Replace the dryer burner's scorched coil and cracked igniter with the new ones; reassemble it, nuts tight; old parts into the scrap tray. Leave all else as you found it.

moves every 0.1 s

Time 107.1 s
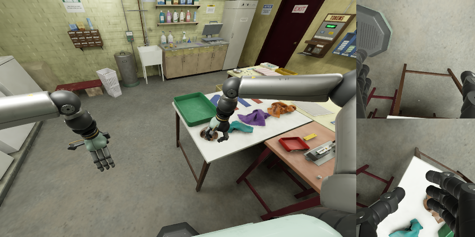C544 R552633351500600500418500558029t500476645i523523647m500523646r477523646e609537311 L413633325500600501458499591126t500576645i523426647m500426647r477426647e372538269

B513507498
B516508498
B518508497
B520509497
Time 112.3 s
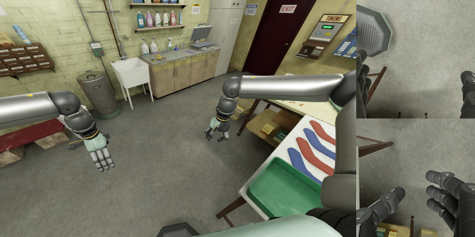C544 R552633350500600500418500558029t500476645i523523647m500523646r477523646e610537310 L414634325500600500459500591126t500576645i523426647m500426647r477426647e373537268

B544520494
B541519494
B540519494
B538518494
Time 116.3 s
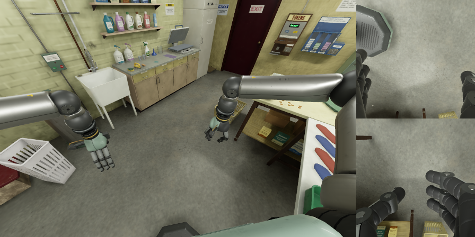C544 R552633351500600500418500558029t500476645i523523647m500523646r477523646e610537311 L413634325500600501459500591126t500576645i523426647m500426647r477426647e372538269

B540507471
B543507469
B544507469
B546508467
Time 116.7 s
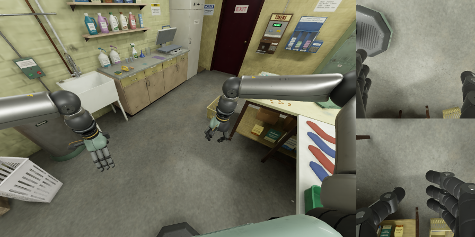C544 R552633351500600500418500558029t500476645i523523647m500523646r477523646e610537311 L414634325500600501458500591126t500576645i523426647m500426647r477426647e372538269

B547508466
B549508466
B551509464
B551509463
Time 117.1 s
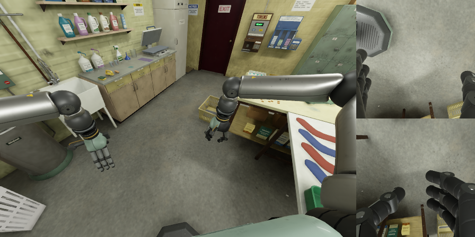C544 R552633350500600500418500558029t500476645i523523647m500523646r477523646e610537311 L414634325500600500459500591126t500576645i523426647m500426647r477426647e372537269

B554509462
B555509461
B556509460
B556509460
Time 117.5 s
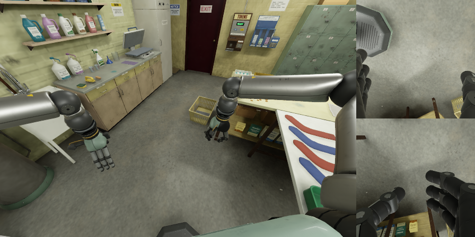C544 R552633351500600500418500558029t500476645i523523647m500523646r477523646e610537311 L414634325500600501458500591126t500576645i523426647m500426647r477426647e373537269

B557510460
B557510460
B558509459
B558509458
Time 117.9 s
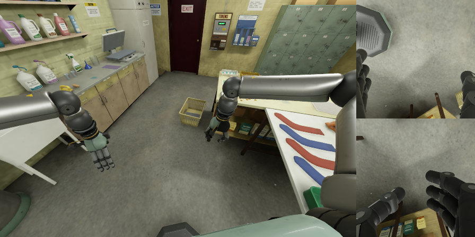C544 R552633350500600500418500558029t500476645i523523647m500523646r477523646e610537311 L414634325500600501459500591126t500576645i523426647m500426647r477426647e373537269

B559510458
B559510458
B559509458
B559509458
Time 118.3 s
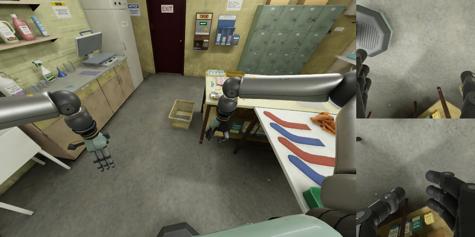C544 R552633350500600500418500558029t500476645i523523647m500523646r477523646e610537311 L414634325500600501459500591126t500576645i523426647m500426647r477426647e373537269

B558510459
B558510459
B557509459
B556509460
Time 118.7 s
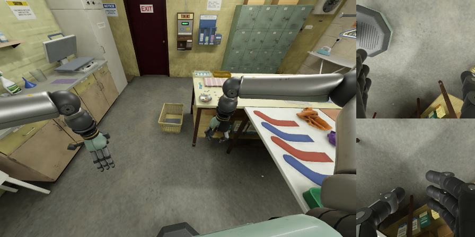C544 R552633350500600500418500558029t500476645i523523647m500523646r477523646e610537311 L414634325500600500459500591126t500576645i523426647m500426647r477426647e373537269

B556509460
B555509461
B555509461
B553510462
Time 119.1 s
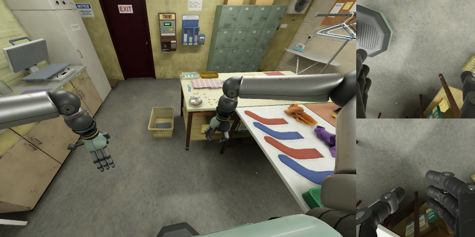C544 R552633350500600500418500558029t500476645i523523647m500523646r477523646e610537311 L414634325500600501459500591126t500576645i523426647m500426647r477426647e372537269

B552509463
B552509463
B549508465
B547508466
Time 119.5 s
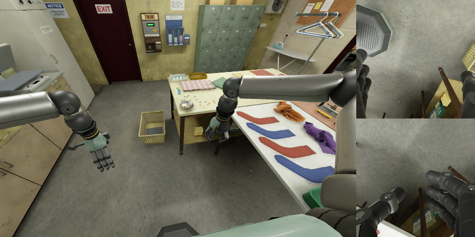C544 R552633350500600500418500558029t500476645i523523647m500523646r477523646e610537311 L414634325500600500459500591126t500576645i523426647m500426647r477426647e373537269

B546508468
B545508468
B542507470
B541507471
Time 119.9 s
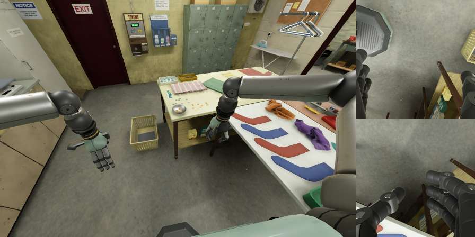C544 R552633350500600500418500558029t500476645i523523647m500523646r477523646e610537310 L414634325500600500459500591126t500576645i523426647m500426647r477426647e372537268

B540507472
B536507474
B535506475
B532506477
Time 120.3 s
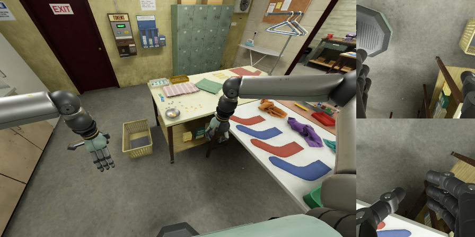C544 R552633350500600500418500558029t500476645i523523647m500523646r477523646e610537310 L414634325500600500459500591126t500576645i523426647m500426647r477426647e372537268

B530505478
B527505480
B525505483
B523505484
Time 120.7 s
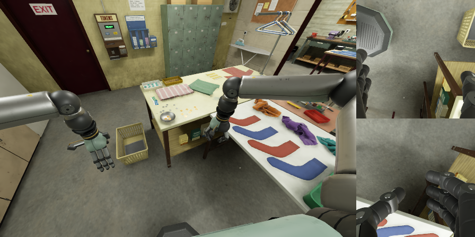C544 R552633350500600500418500558029t500476645i523523647m500523646r477523646e610537310 L414634325500600500459500591126t500576645i523426647m500426647r477426647e372537268

B520504486
B518503487
B515503489
B512502491
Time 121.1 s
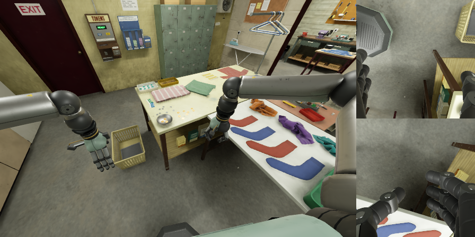C544 R552633350500600500418500558029t500476645i523523647m500523646r477523646e610537310 L414634325500600500459500591126t500576645i523426647m500426647r477426647e372537268

B509502493
B507501495
B505501497
hold
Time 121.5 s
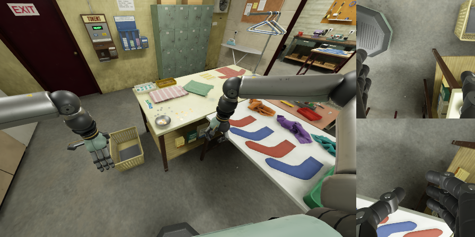C544 R552633350500600500418500558029t500476645i523523647m500523646r477523646e610537310 L414634325500600500459500591126t500576645i523426647m500426647r477426647e372537268

hold
hold
hold
R500501499 L500501499
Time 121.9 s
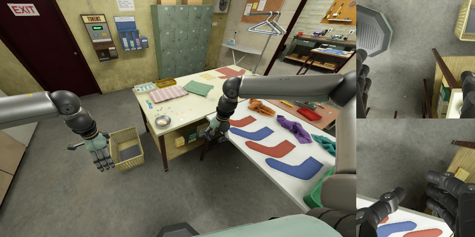C544 R552633350500600500418500558029t500476645i523523647m500523646r477523646e610537311 L414634325500600501458500591126t500576645i523426647m500426647r477426647e372537269

R500504499e498505502 L500504499e502505502
R500508499e498509501 L500508499e502509502
R501511499e498512501 L500510499e501512502
R500512499e498514502 L501512499e501515502
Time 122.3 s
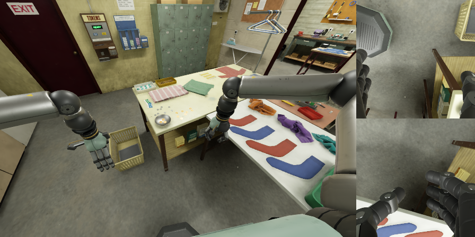C544 R552633350500600500418500558029t500476645i523523647m500523646r477523646e610537311 L413634325500600500459500591126t500576645i523426647m500426647r477426647e372537269

R500516499e498518502 L501516499e501518502
R500520499e498522502 L500520498e501521502
R501522499e498522502 L500522499e501521502
R501525499e498523502 L500525499e502523503
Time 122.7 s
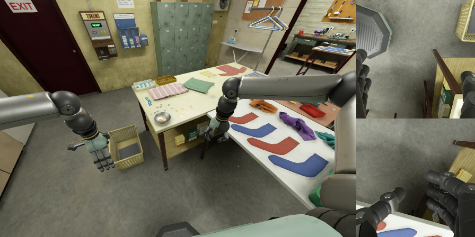C544 R552634350500600500418500558029t500476645i523523647m500523646r477523646e610537311 L413634325500600501458500591126t500576645i523426647m500426647r477426647e372538269

R500524498e498523502 L500524499e502524503
R500521499e498522502 L500522499e501523502
R500519499e498521501 L500520498e501521502
R500520498e498522501 L500520498e501521502
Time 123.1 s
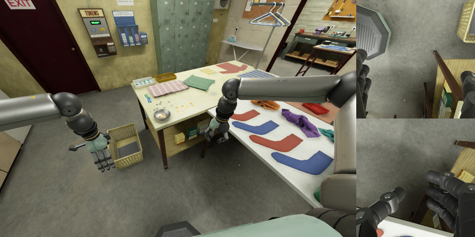C544 R552635350500600500418500558029t500476645i523523647m500523646r477523646e609538311 L413635325500600501458500591126t500576645i523426647m500426647r477426647e372538269

R500521498e498522501 L501520498e501522502
R501520499e498522501 L501520499e501522502
R501520499e498522501 L500521499e501522502
R500522499e498523502 L500522499e501523502
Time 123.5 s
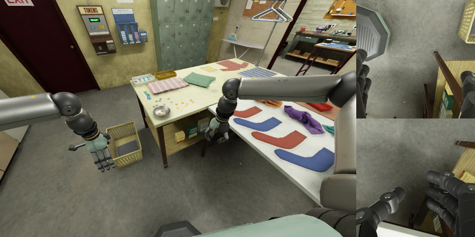C544 R552634350500600500418500558029t500476645i523523647m500523646r477523646e609538311 L414635325500600501459500591126t500576645i523426647m500426647r477426647e372538269

R500521499e498522502 L500520499e501521502
R500519499e498520501 L500518499e501520502
R500520499e498521501 L500520499e501521502
R500520499e498522501 L500520499e501522502
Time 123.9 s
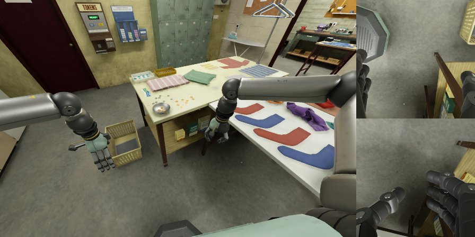C544 R552635350500600500418500558029t500476645i523523647m500523646r477523646e609538311 L413635325500600501458500591126t500576645i523426647m500426647r477426647e372538269

R500521499e498523501 L500521499e501522502
R500522499e499523501 L501522499e501522502
R500521499e499523501 L501522499e501523502
R501521499e499522501 L500521499e501523502
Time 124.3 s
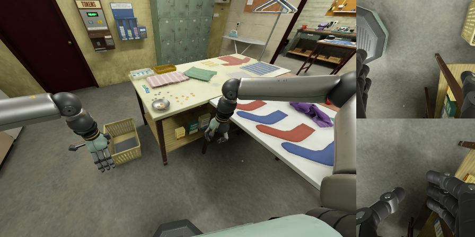C544 R552635350500600500418500558029t500476645i523523647m500523646r477523646e609538311 L414635325500600501459500591126t500576645i523426647m500426647r477426647e372538269

R501520499e499521501 L500520499e501522502
R500520498e498521501 L500520498e501521502
R500520499e498521502 L500520499e501521502
R500519499e498520502 L500519499e501520502
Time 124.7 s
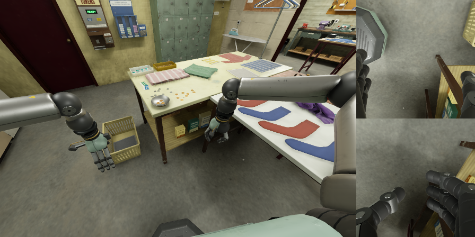C544 R552635350500600500418500558029t500476645i523523647m500523646r477523646e609538312 L413636325500600501459500591126t500576645i523426647m500426647r477426647e372539270

R500517499e498519501 L500518499e501518502
R500518499e498520501 L501518499e501519502
R500518499e499520501 L501517499e501520502
R500518499e498519501 L500518499e501519502
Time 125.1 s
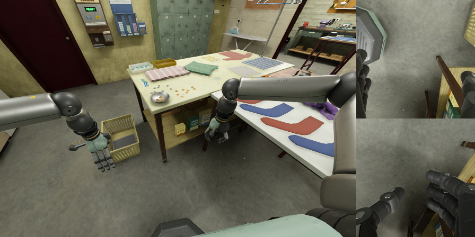C544 R552635351500600500418500558029t500476645i523523647m500523646r477523646e609538312 L414635325500600501459500591126t500576645i523426647m500426647r477426647e372538270

R500519499e498520501 L500520499e501520502
R500520499e498521501 L500520499e501521502
R501520499e499521501 L500519499e501521501
R501521499e499522501 L500521499e501522502
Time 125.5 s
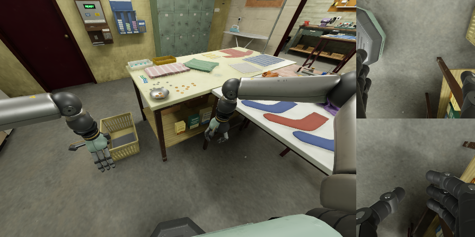C544 R552635351500600500418500558029t500476645i523523647m500523646r477523646e609538311 L413635325500600500459500591126t500576645i523426647m500426647r477426647e372538270

R500520499e499521501 L500520499e501521502
R500519499e498520501 L500519499e501520502
R500518499e498520501 L500518499e501520501
R500521499e498523501 L500521499e501522502
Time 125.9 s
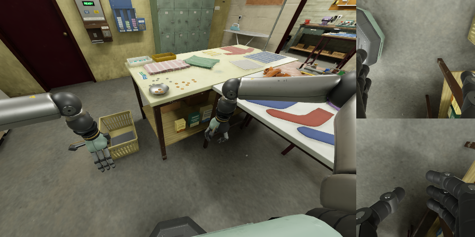C544 R552634351500600500418500558029t500476645i523523647m500523646r477523646e609538311 L413635325500600500459500591126t500576645i523426647m500426647r477426647e372538270

R500521499e499523501 L500521499e501523502
R500521499e499522501 L501521499e501522502
R500519499e499521501 L500519499e501521501
R500517499e499520501 L500516499e501520501
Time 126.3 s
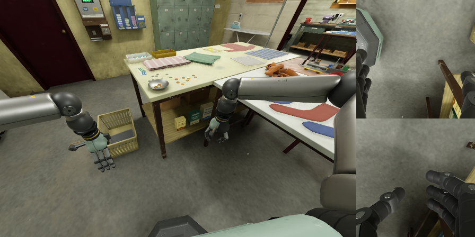C544 R552634350500600500418500558029t500476645i523523647m500523646r477523646e609538311 L413635325500600500459500591126t500576645i523426647m500426647r477426647e372538270

R500513499e499517500 L500513499e501518501
R500510499e499512500 L501510499e501513501
R500507499e499508501 L500507499e501509501
R500504499e499504501 L500504500
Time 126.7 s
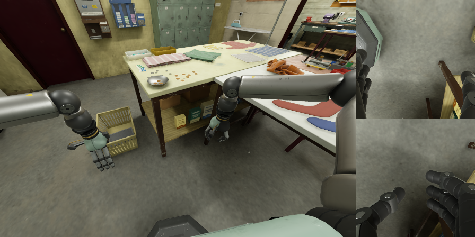C544 R552633350500600500418500558029t500476645i523523647m500523646r477523646e609537311 L413633325500600501459500591126t500576645i523426647m500426647r477426647e372537269

Re497501502
hold
hold
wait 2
R501502500 L500502499
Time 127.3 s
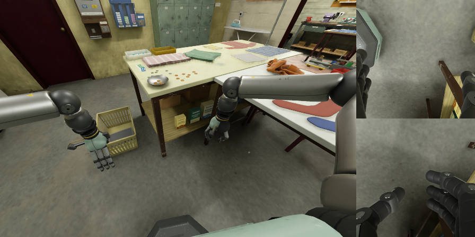C544 R552633350500600500418500558029t500476645i523523647m500523646r477523646e609536311 L413634325500600501458500591126t500576645i523426647m500426647r477426647e372538269

R501506500e499509501 L500506499e501506502
R500509499e499513501 L500509499e501511501
R500512499e499515501 L500512499e501514501
R500514499e499516501 L500514499e501516501
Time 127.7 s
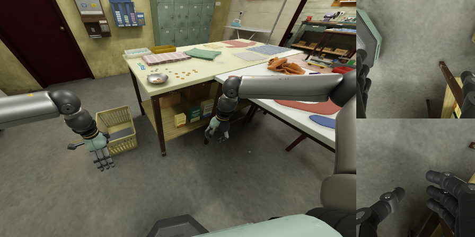C544 R552633351500600500418500558029t500476645i523523647m500523646r477523646e609537311 L413634325500600501459500591126t500576645i523426647m500426647r477426647e372537269

R500518499e499519501 L500518499e501519502
R500521499e498521502 L501521499e501521502
R500523500e498522502 L501523500e501522503
R500524499e498522502 L500524499e501523503
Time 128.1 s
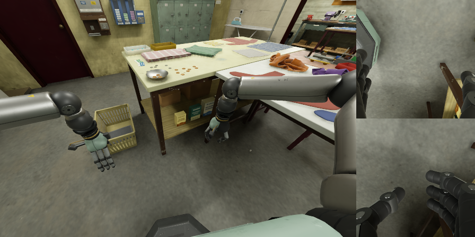C544 R552634351500600500418500558029t500476645i523523647m500523646r477523646e609538312 L414635325500600501459500591126t500576645i523426647m500426647r477426647e372538270

R500521499e498521501 L500521499e501521502
R500519499e499521501 L500519499e501520501
R500519499e499521501 L500519499e501521501
R501521499e499522501 L500521499e501523502
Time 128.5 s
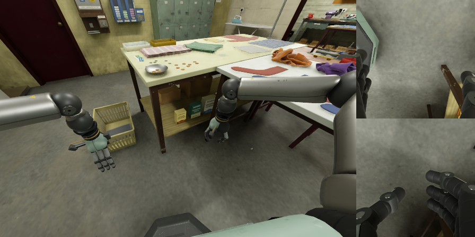C544 R552634351500600500418500558029t500476645i523523647m500523646r477523646e609538312 L413635325500600501459500591126t500576645i523426647m500426647r477426647e372538270

R500520499e499521501 L500520499e501521501
R500522499e499522501 L500522499e501522502
R500520499e499521501 L500520499e501521502
R501519500e499521501 L500519499e501521502
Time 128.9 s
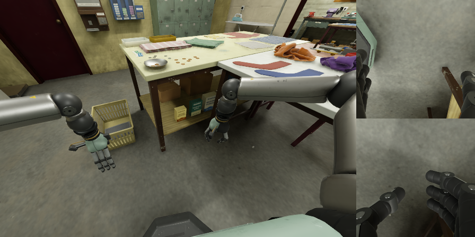C544 R552635350500600500418500558029t500476645i523523647m500523646r477523646e609538312 L413636325500600500459500591126t500576645i523426647m500426647r477426647e372538270

R500517500e499519501 L500517500e501519501
R500519499e499520501 L500519499e501520501
R500520499e499521501 L500520499e501521502
R500518499e499520501 L500518499e501520501
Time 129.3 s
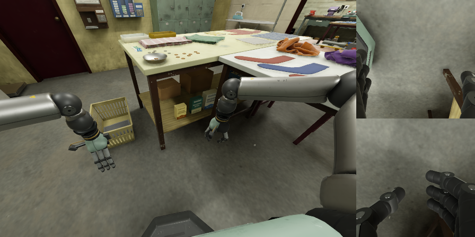C544 R552635351500600500418500558029t500476645i523523647m500523646r477523646e609538312 L413635325500600501459500591126t500576645i523426647m500426647r477426647e372538270

R500520499e499521501 L500520499e501521502
R500518499e499519501 L500518499e501519502
R500517500e499518501 L500517500e501518501
R500518500e499520501 L501518500e501520501
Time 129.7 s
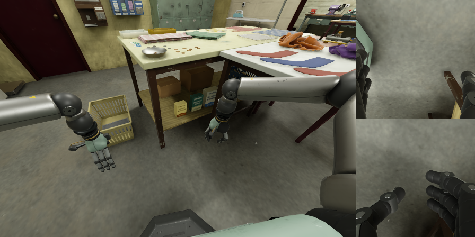C544 R552635351500600500418500558029t500476645i523523647m500523646r477523646e609538312 L413635325500600501458500591126t500576645i523426647m500426647r477426647e372538270

R500520499e499521501 L501520499e501522502
R500520499e499521501 L500520499e501521502
R500519500e499519501 L500519500e501519501
R501519499e499521501 L500519499e501521501
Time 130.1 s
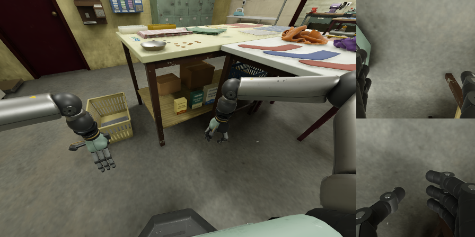C544 R552635351500600500418500558029t500476645i523523647m500523646r477523646e609538312 L413636326500600501459500591126t500576645i523426647m500426647r477426647e372538270

R500519499e499521501 L500519499e501521501
R500520499e499521501 L500520499e501521501
R500520500e499521501 L500520500e501521501
R500520500e499521501 L500520500e501521501
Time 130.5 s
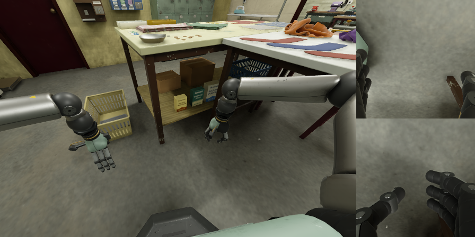C544 R552635351500600500418500558029t500476645i523523647m500523646r477523646e609538312 L413635325500600500459500591126t500576645i523426647m500426647r477426647e372538270

R500521500e499522501 L500521499e501522501
R500520499e499522501 L500520499e501522501
R500521499e499522501 L500521500e501523501
R500522499e499523501 L500522500e501523502
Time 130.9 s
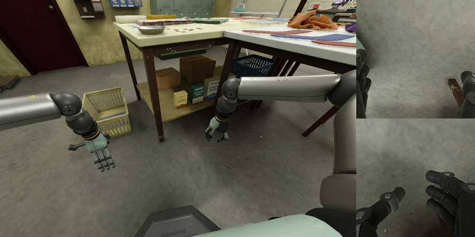C544 R552634351500600500418500558029t500476645i523523647m500523646r477523646e609538312 L413635326500600501458500591126t500576645i523426647m500426647r477426647e372538270

R500521500e499523501 L500521499e501523501
R501521500e499523501 L500521499e501523501
R500520499e499522501 L500520500e501522501
R500521499e499522501 L500521500e501522501
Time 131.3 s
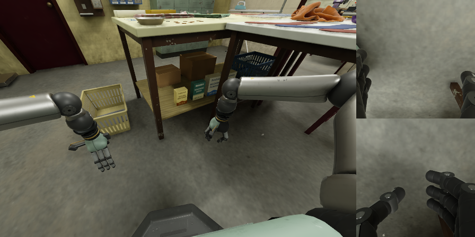C544 R552634351500600500418500558029t500476645i523523647m500523646r477523646e609538312 L413635326500600500458500591126t500576645i523426647m500426647r477426647e372538270

R500521500e499522501 L500520500e501522501
R500522500e499523501 L500521499e501523501
R500520499e499522500 L500520499e501522501
R500516499e500520500 L500517499e501521500
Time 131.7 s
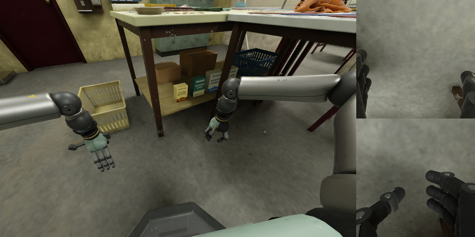C544 R552634351500600500418500558029t500476645i523523647m500523646r477523646e609537312 L413635325500600500459500591126t500576645i523426647m500426647r477426647e372538270

R500513500e500517500 L500513500e501517501
R500511500e499513501 L501511500e501513501
R500508500e499508501 L501508500e501509502
R500504500e499505501
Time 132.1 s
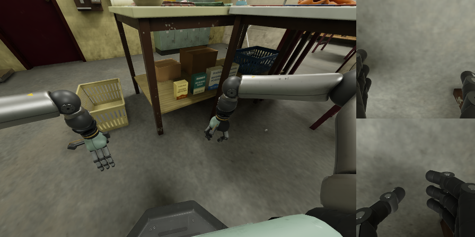C544 R552633351500600500418500558029t500476645i523523647m500523646r477523646e609537312 L413633326500600501459500591126t500576645i523426647m500426647r477426647e372537270

hold
hold
hold
hold
R500501499 L500502500
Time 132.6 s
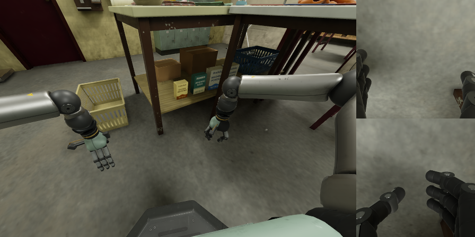C544 R552633351500600500418500558029t500476645i523523647m500523646r477523646e609537312 L413633326500600501458500591126t500576645i523426647m500426647r477426647e372537270

R500506499e499507501 L500507500e501507501
R500514499e499515501 L500514499e501514501
R500521500e499521501 L500521499e500521501
R500525500e499524502 L500525500e500524502
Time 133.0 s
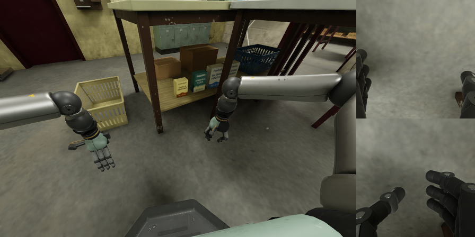C544 R552634351500600500418500558029t500476645i523523647m500523646r477523646e609536312 L413635326500600500459500591126t500576645i523426647m500426647r477426647e372537270

R500523500e499523501 L500523500e500523502
R500521499e499522501 L500521499e501521501
R500520499e499521500 L500520499e501521501
R501521500e499522500 L500520500e500522501
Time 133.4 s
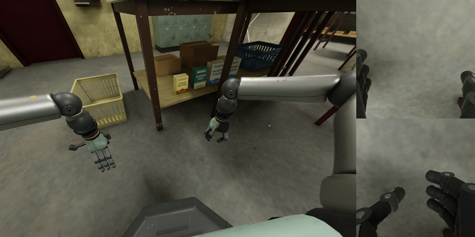C544 R552635351500600500418500558029t500476645i523523647m500523646r477523646e609536312 L413635326500600501459500591126t500576645i523426647m500426647r477426647e372537270

R501521500e499523501 L500521500e500523501
R500517499e500520500 L500518500e500520501
R500512499e500516499 L500512499e500516499
R500505500
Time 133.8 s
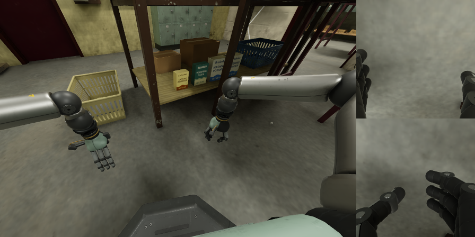C544 R552633351500600500418500558029t500476645i523523647m500523646r477523646e609536312 L413634325500600500458500591126t500576645i523426647m500426647r477426647e372537270

hold
hold
L500501500
hold
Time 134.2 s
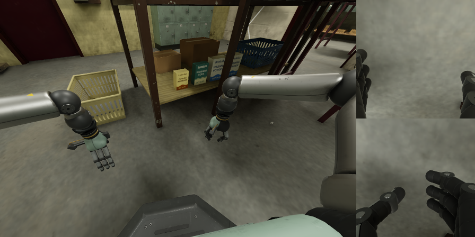C544 R552633351500600500418500558029t500476645i523523647m500523646r477523646e609537312 L413633326500600501458500591126t500576645i523426647m500426647r477426647e372537270

B501499500
B502495500
B505488500
B509479500
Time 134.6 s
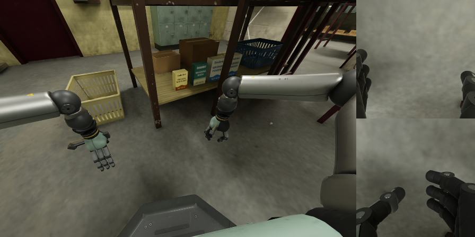C544 R552633351500600500418500558029t500476645i523523647m500523646r477523646e608537311 L414634326500600501459500591126t500576645i523426647m500426647r477426647e372537270

B513470500
B516464500
B519457500
B521451500
